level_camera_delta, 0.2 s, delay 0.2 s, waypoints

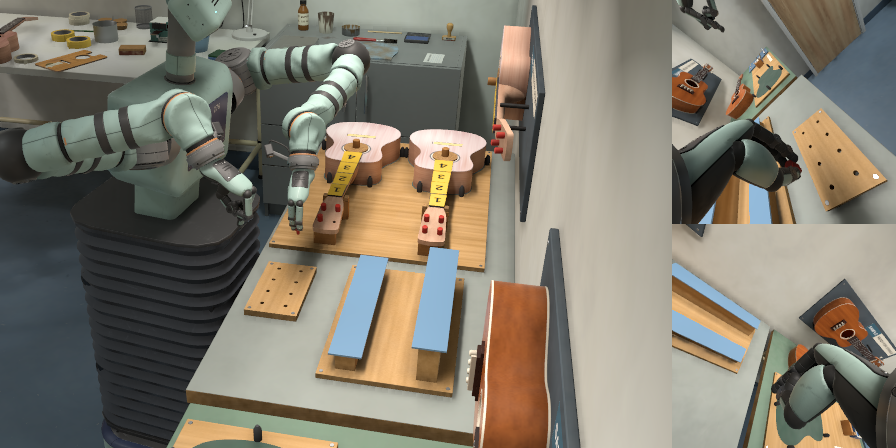R -154 647 1158, 0 100 0, 84 0 -54, 0, tips 17 37 67, 15 39 104, 5 37 62. L -69 807 1440, 1 100 4, 2 -4 100, 5, tips 13 -29 104, 20 -45 106, 5 -47 105. Base. Camera 934, 1 49 87, 100 -2 0

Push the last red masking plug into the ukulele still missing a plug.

R500500500500500500500t500500500i499502500m500500500 L550505590507500498495t501489496i498506498m500505498 B500501500
